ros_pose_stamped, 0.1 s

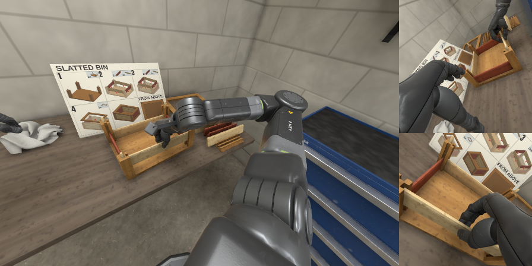R 409 -308 96, 6 6 -100, 97 -22 4, 3, tips 15 38 124, 23 56 125, 8 56 126, -10 43 56, -22 42 51. L 578 21 213, 1 -35 -94, -2 94 -35, 96, tips 15 12 123, 21 -106 124, 4 -106 125, -13 -107 122, -28 -104 102. Base. Head -54 36. Camera 125 -73 475, 37 -66 -65, -80 -58 13
right_pose: {position: {x: 0.4087, y: -0.3084, z: 0.0955}, orientation: {x: -0.781, y: -0.623, z: -0.044, w: 0.007}}
right_gripper: {position: 0.0034}
right_thumb: {thumb_x: 0.0146, thumb_y: 0.0377, thumb_z: 0.1243}
right_index: {index_x: 0.0231, index_y: 0.0561, index_z: 0.1249}
right_middle: {middle_x: 0.0076, middle_y: 0.0561, middle_z: 0.1255}
right_ring: {ring_x: -0.0098, ring_y: 0.0428, ring_z: 0.0555}
right_little: {little_x: -0.0218, little_y: 0.0420, little_z: 0.0505}
left_pose: {position: {x: 0.5781, y: 0.0211, z: 0.2128}, orientation: {x: -0.011, y: 0.984, z: -0.179, w: 0.002}}
left_gripper: {position: 0.0960}
left_thumb: {thumb_x: 0.0151, thumb_y: 0.0120, thumb_z: 0.1231}
left_index: {index_x: 0.0211, index_y: -0.1057, index_z: 0.1242}
left_middle: {middle_x: 0.0040, middle_y: -0.1062, middle_z: 0.1253}
left_ring: {ring_x: -0.0125, ring_y: -0.1069, ring_z: 0.1216}
left_little: {little_x: -0.0281, little_y: -0.1044, little_z: 0.1022}
base: {forward: 0.0000, left: 0.0000, turn_left: 0.000}
head: {pan: -0.951, tilt: 0.620}

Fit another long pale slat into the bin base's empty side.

right_pose: {position: {x: 0.4084, y: -0.3077, z: 0.0882}, orientation: {x: -0.781, y: -0.623, z: -0.044, w: 0.007}}
right_gripper: {position: 0.0000}
right_thumb: {thumb_x: 0.0173, thumb_y: 0.0597, thumb_z: 0.1152}
right_index: {index_x: 0.0218, index_y: 0.0454, index_z: 0.1213}
right_middle: {middle_x: 0.0053, middle_y: 0.0443, middle_z: 0.1196}
right_ring: {ring_x: -0.0099, ring_y: 0.0430, ring_z: 0.0552}
right_little: {little_x: -0.0212, little_y: 0.0411, little_z: 0.0510}
left_pose: {position: {x: 0.5781, y: 0.0212, z: 0.2128}, orientation: {x: -0.011, y: 0.984, z: -0.179, w: 0.002}}
base: {forward: 0.0002, left: 0.0002, turn_left: 0.000}
head: {pan: -0.949, tilt: 0.620}
